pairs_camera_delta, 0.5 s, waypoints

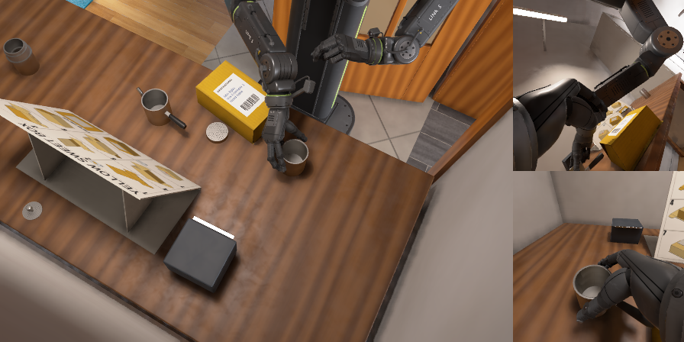R 86 -43 1031, 50 67 55, -59 73 -35, 81, tips 13 -10 104, 20 88 105, 5 88 105, -9 34 55, -18 33 50. L 147 -277 1044, -85 31 44, 52 29 80, 0, tips 13 -37 102, 20 -43 105, 5 -41 105, -8 -35 51, -18 -34 46. Base. Camera 1758, 3 -42 -91

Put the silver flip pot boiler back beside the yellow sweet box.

R: position x=-18 y=-47 z=-56 rotation rx=+0.0 ry=+0.2 rz=+0.3 thumb thumb_x=+0 thumb_y=+0 thumb_z=+0 index index_x=+0 index_y=+0 index_z=+0 middle middle_x=+0 middle_y=+0 middle_z=+1 ring ring_x=+0 ring_y=+0 ring_z=+0 little little_x=+0 little_y=+0 little_z=+0 | L: position x=-1 y=+0 z=+0 grip=+1 thumb thumb_x=+1 thumb_y=+0 thumb_z=+0 index index_x=+0 index_y=+1 index_z=+0 middle middle_x=-1 middle_y=+0 middle_z=+0 ring ring_x=+0 ring_y=+0 ring_z=+0 little little_x=+0 little_y=+0 little_z=+0 | base forward=+0 left=+0 turn_left=+0.0
